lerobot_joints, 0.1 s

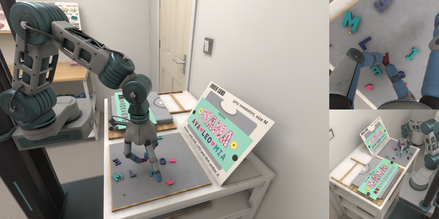R joints 100 -74 22 108 0 50 -42, 368 -326 60, 1 0 -100, 96 28 1, 14, tips 0 -16 158, 112 0 148, 0 16 158, -112 0 148. Torso joints 576. Base. Camera 307 -775 507, 26 83 -49, 96 -28 2
{"j1.pos": 100.2, "j2.pos": -74.2, "j3.pos": 21.7, "j4.pos": 108.3, "j5.pos": -0.3, "j6.pos": 49.7, "j7.pos": -42.0, "grip.pos": 8, "thumb_x.pos": 0.0, "thumb_y.pos": -16.5, "thumb_z.pos": 157.7, "index_x.pos": 111.8, "index_y.pos": 0.0, "index_z.pos": 148.0, "middle_x.pos": 0.0, "middle_y.pos": 16.1, "middle_z.pos": 158.4, "ring_x.pos": -112.1, "ring_y.pos": 0.0, "ring_z.pos": 147.5, "t1.pos": 576.5, "forward.pos": 0.0, "left.pos": 0.0, "turn_left.pos": 0.0}

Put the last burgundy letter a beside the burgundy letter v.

{"j1.pos": 99.1, "j2.pos": -77.0, "j3.pos": 14.9, "j4.pos": 110.7, "j5.pos": -0.3, "j6.pos": 54.2, "j7.pos": -38.5, "grip.pos": 0, "thumb_x.pos": 0.0, "thumb_y.pos": -12.3, "thumb_z.pos": 156.4, "index_x.pos": 111.6, "index_y.pos": 0.0, "index_z.pos": 148.2, "middle_x.pos": 0.0, "middle_y.pos": 10.1, "middle_z.pos": 155.7, "ring_x.pos": -111.4, "ring_y.pos": 0.0, "ring_z.pos": 148.5, "t1.pos": 576.5, "forward.pos": 0.0, "left.pos": 0.0, "turn_left.pos": 0.0}
